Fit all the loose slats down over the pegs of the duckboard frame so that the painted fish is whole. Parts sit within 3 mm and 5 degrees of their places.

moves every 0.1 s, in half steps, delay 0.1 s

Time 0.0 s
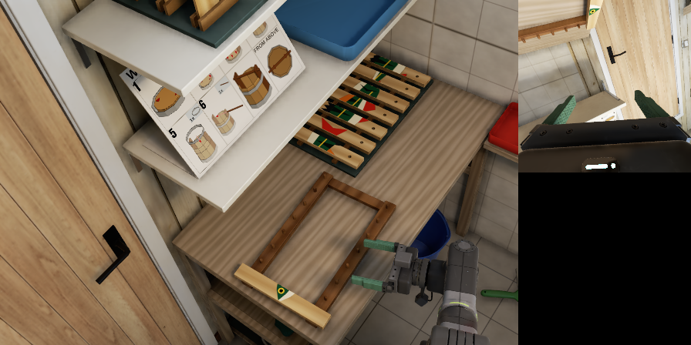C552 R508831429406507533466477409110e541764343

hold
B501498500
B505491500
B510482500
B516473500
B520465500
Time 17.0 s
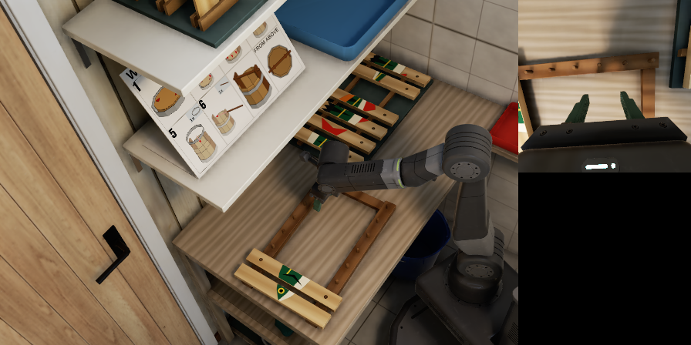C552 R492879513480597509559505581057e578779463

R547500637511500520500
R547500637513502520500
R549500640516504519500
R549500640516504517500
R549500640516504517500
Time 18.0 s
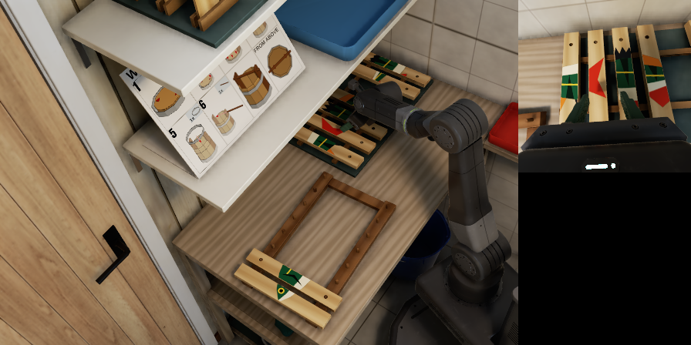C552 R517880584454581536563501578057e576783487

R521510551509502507500
R512508526503500505500
R506504510
hold
hold
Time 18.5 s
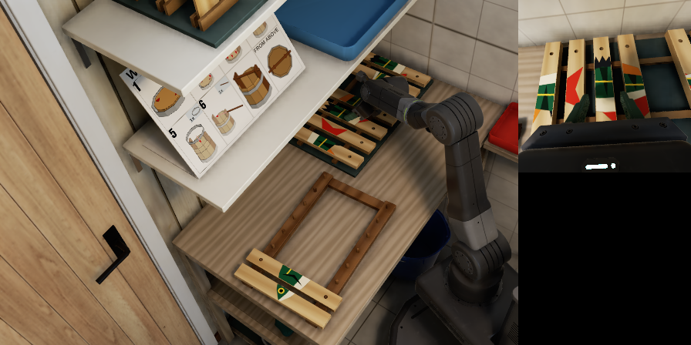C552 R520881592452579539563500577057e576785493

hold
R497508503
R492516508
R492522508
R496522507
R499530504
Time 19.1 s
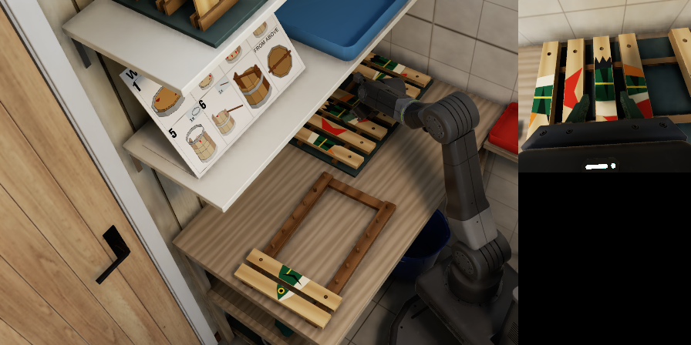C552 R517885593452579539563500577057e574787496

R502538501
R504530499500500500500
R504518499
R504510499
hold
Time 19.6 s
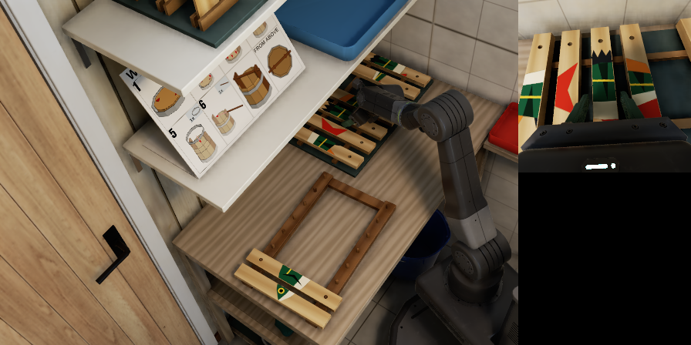C552 R517892594452579539563500577057e572789499

hold
R504500499500500500472
hold
hold
hold
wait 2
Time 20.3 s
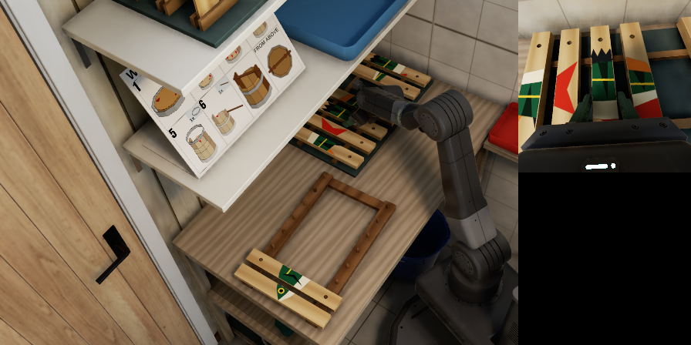C552 R517892594452579539563500577042e572789499

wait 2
R502492499
R502480499
R502464499
R504456495
R498454479
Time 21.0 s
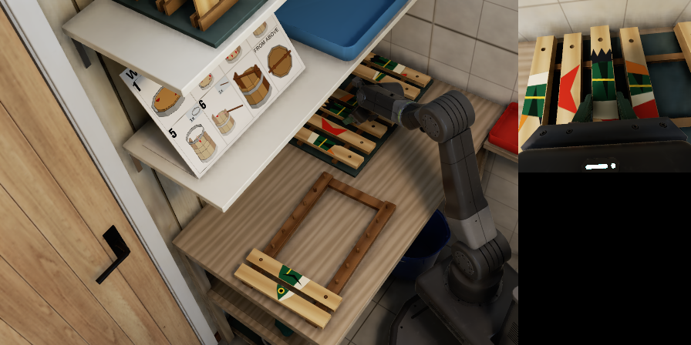C552 R517886593452579539563500577042e574787495

R491458458502502499500
R482470431501502498500
R476486406497500497500
R470496390495498496500
R466498381497498497500
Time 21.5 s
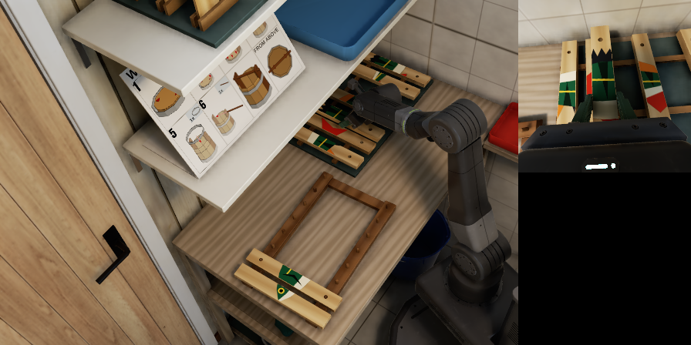C552 R512878576455580539564499577042e577781479

R466500375497498497500
R466500373
R466500375498498499500
R466498375498496499500
R464498374498496501500
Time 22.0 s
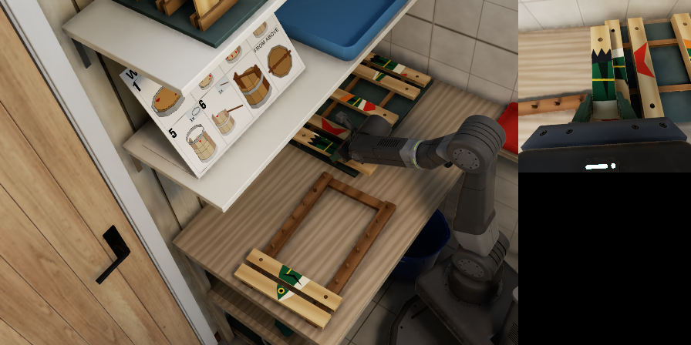C552 R501878542456582537563499578042e585778463

R465500372498496501500
R465500372
R464502374499496502500
R464502374
R462504373499498502500
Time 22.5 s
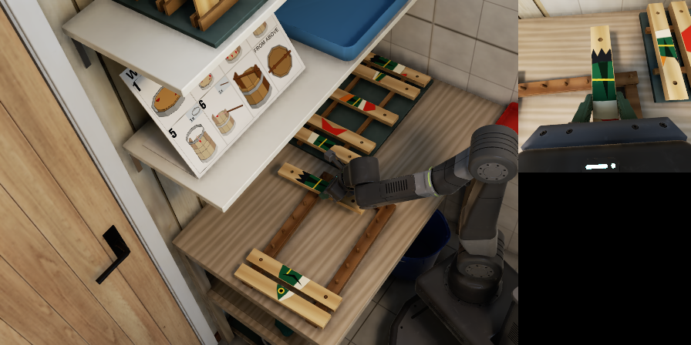C552 R491878507455582535560499580042e590777457

R462504373501496504500
R463508376501496504500
R465512378498496506500
R465520385498496506500
R473526403
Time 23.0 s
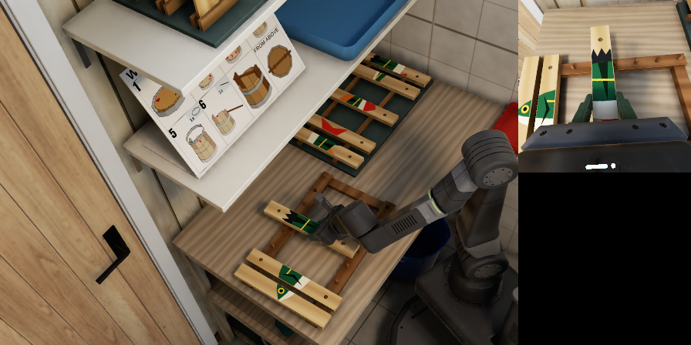C552 R480880474451580534558501581042e584777453

R481528424502500501500
R490522454502502501500
R496514476502502501500
R501506490
hold
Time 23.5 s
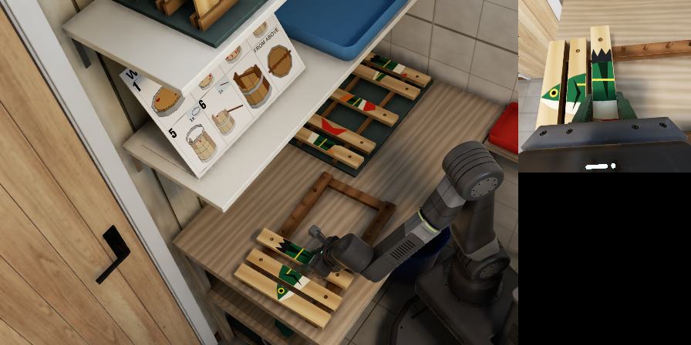C552 R476885459450579536558500581042e576779449

hold
R501506502500502500500
R499512502
R500520500
R502526499
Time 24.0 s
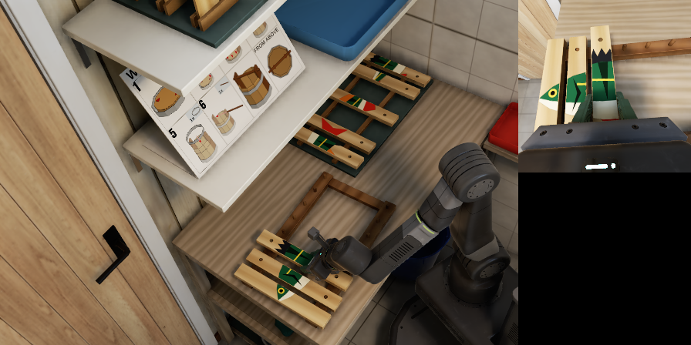C552 R475888459451579536559500581042e574779449

R504528501
R502526501
R502516499
hold
hold
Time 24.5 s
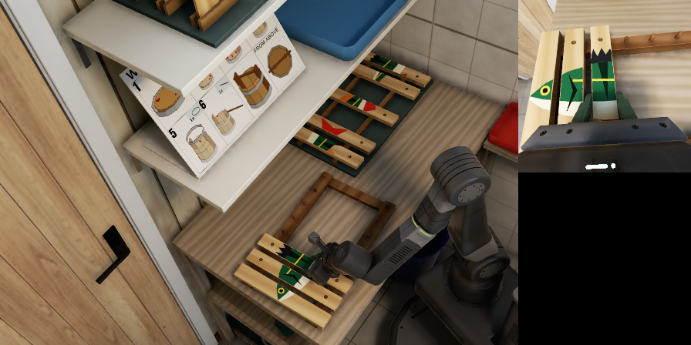C552 R475892459450579536559500581042e570780448

R504506499500500500510
R504506499500500500508
hold
hold
hold
hold
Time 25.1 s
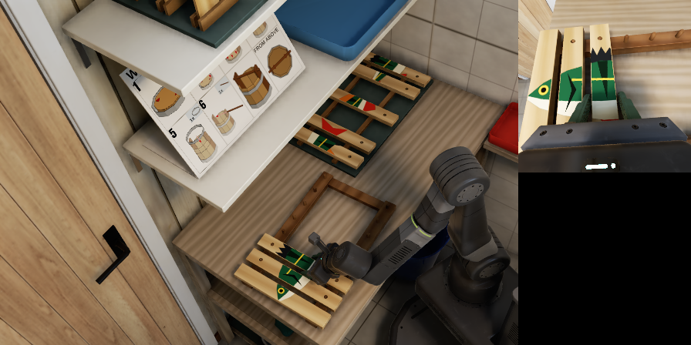C552 R475893459451579536559500581050e570780448

R502500499
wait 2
R502490499
R504478499
R504464501
R505454504
R511450520
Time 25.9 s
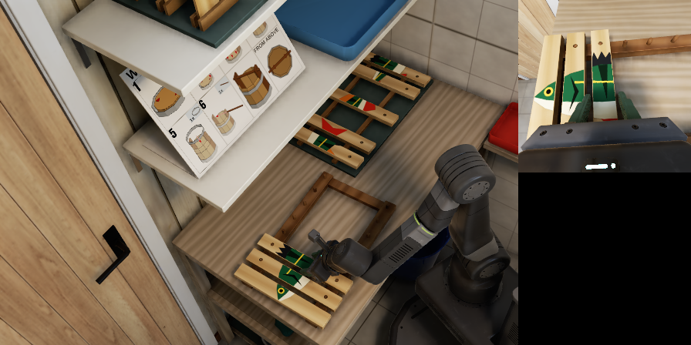C552 R475887460450579536559500581050e576779449

R520456539498500499508
R534470565499500496500
R547484587500502494500
R554494606498502491500
R558500615496502491500
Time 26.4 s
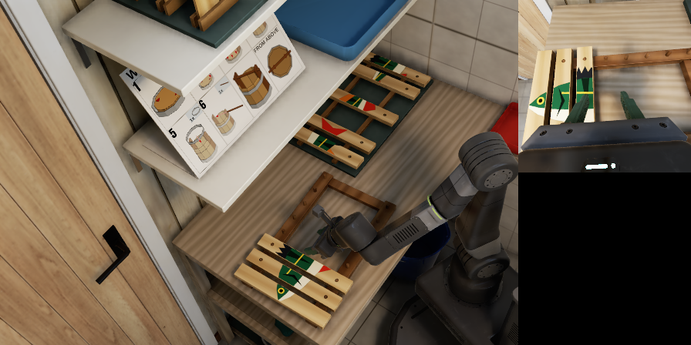C552 R483878476453581535559499580058e590777455

R561502618497504495500
R561502618499504498500
R560500620
R560500622501504498500
R560500622
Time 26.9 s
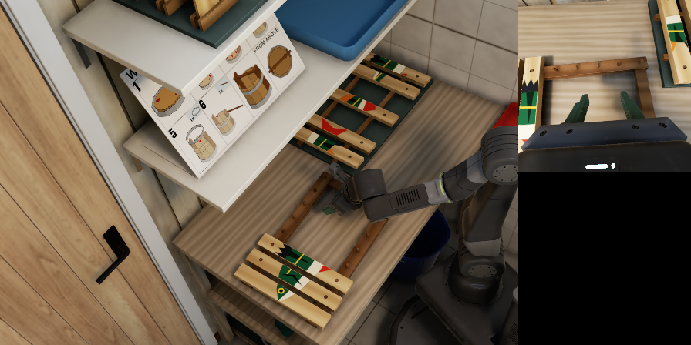C552 R499878509457584533560499580058e596777456

R559500624504504501500
R561500625504506501500
R561500625504506499500
R561502627504506499500
R561502627504506499500
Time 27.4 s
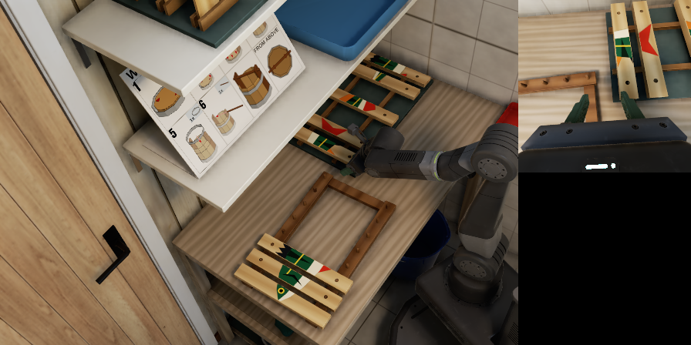C552 R514878542458583537563498577058e590777461

R563502625
R563502625502504501500
R561504625
R559504624499502502500
R560504622499500504500
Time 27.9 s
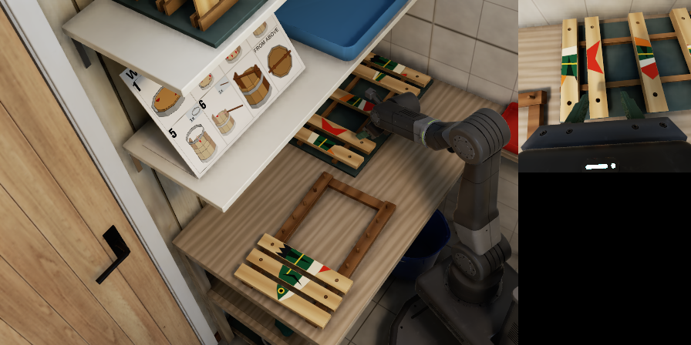C552 R530878575458582539565497576058e584780479

R560502622499498504500
R558502622501498504500
R558502620503498505500
R558502620505500505500
R558502620505500505500
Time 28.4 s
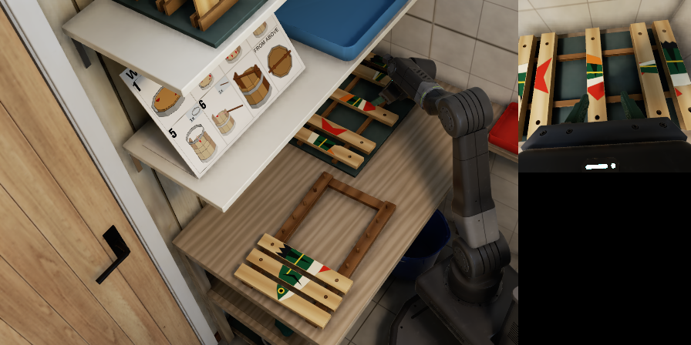C552 R546878609454580538564500577058e584789505

R558506615505500505500
R555508608507502504500
R546512589
R535512568503500503500
R522510541
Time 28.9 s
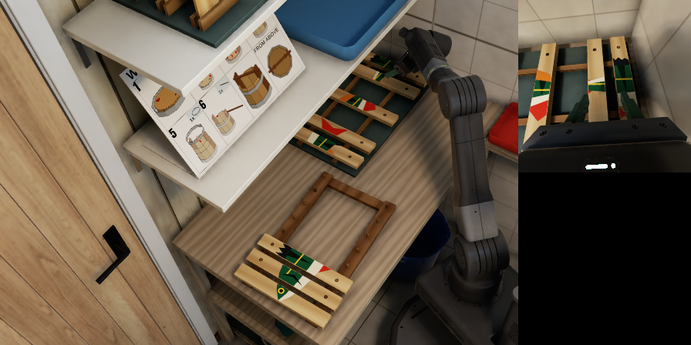C552 R559880637451577541564499577058e589802525

R513508520499500502500
R506504508
R503502503500500500500
R502502499
hold
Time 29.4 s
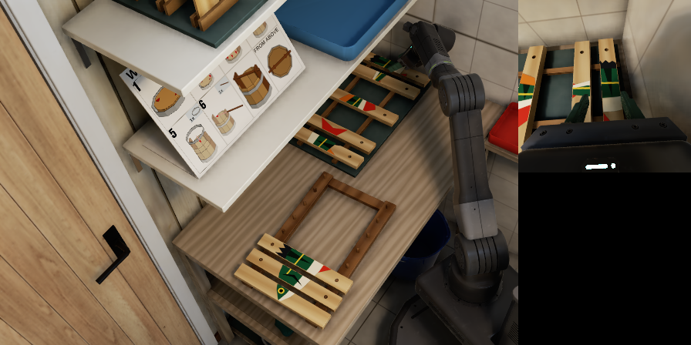C552 R561881642450576541564500577058e589805528

hold
hold
R497508510
R495516519500498500500
R494524521
R498526516
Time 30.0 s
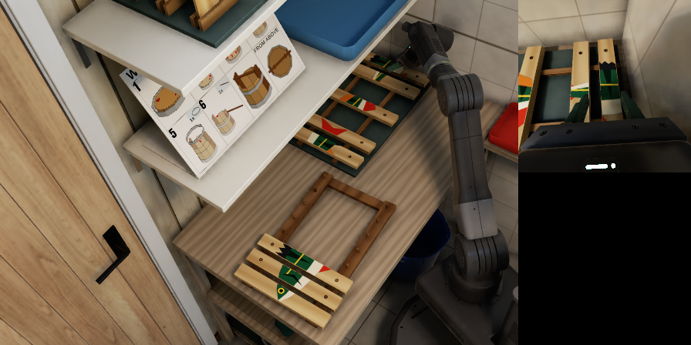C552 R560883645450577541563500577058e588808531

R500532506
R502536501
R502530499
R502520499
R502510499
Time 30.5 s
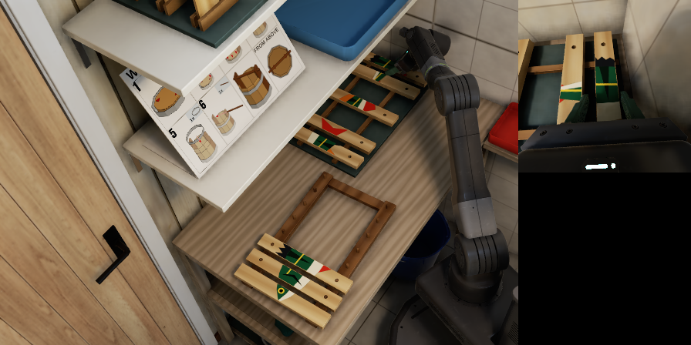C552 R560891646450577541563500578058e588811534

hold
R504502499500500500471
hold
hold
hold
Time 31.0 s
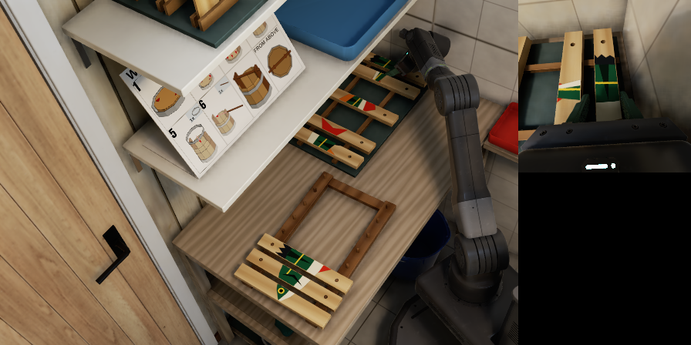C552 R560892646450577541563500578043e588811534

hold
hold
R502492499500500500490
R502480499500500500490
R501464498500500500490
R500456494
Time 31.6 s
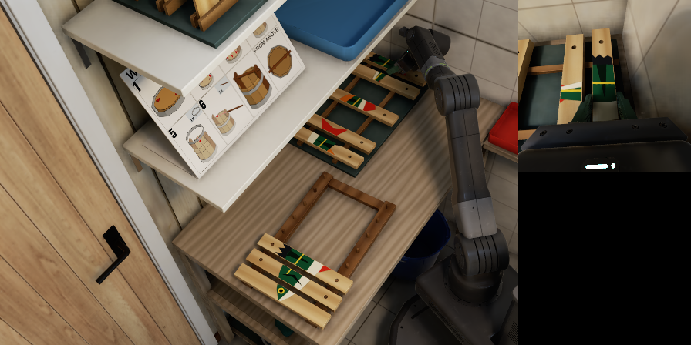C552 R560888646451577541563500577042e588810533

R496452478
R486456459
R473472431498498501500
R463488407496498501500
R456496388494498498500
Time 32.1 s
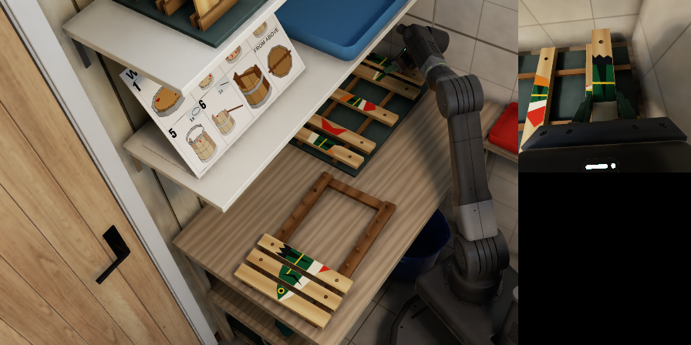C552 R553878632450577540563501578042e586798520

R452498379495500496500
R451500377497502495500
R451500375499502496500
R451500375501502496500
R451500375503502497500
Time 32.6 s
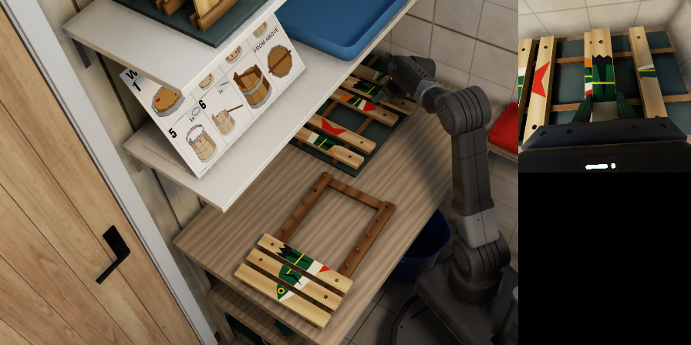C552 R539878598454580539564499577042e583784494

R451500375503502497500
R451498375503502497500
R451500375
R451500375502498501500
R451500375
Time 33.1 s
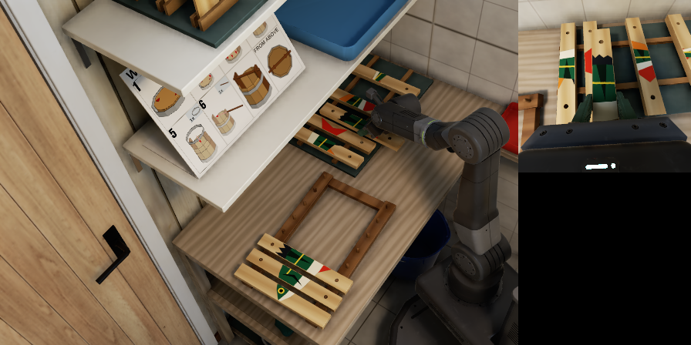C552 R524878564457580542565495575042e586778469

R451500375499496502500
R449500374497494503500
R449500374495494503500
R448502374495494503500
R448502374495494503500
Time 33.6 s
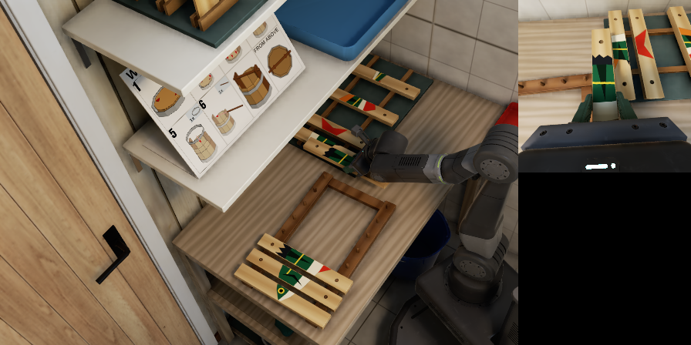C552 R509878529454580539562497578042e596777456

R448502374497494503500
R448502374497494503500
R447502376496494505500
R448506378498494506500
R450512380498494506500
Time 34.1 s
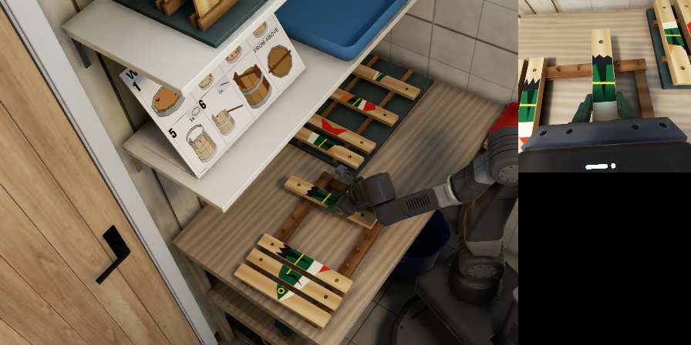C552 R494878495450579536558500581042e598777456

R453518385499496504500
R462524403501498502500
R473526424
R484522454501502502500
R490514476
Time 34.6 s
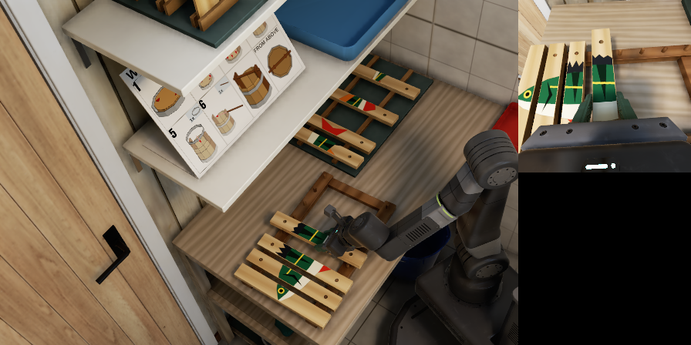C552 R485884472447577536557501582042e587777454

R498508491502502501500
R501502498
R502500501
hold
hold
R499506502
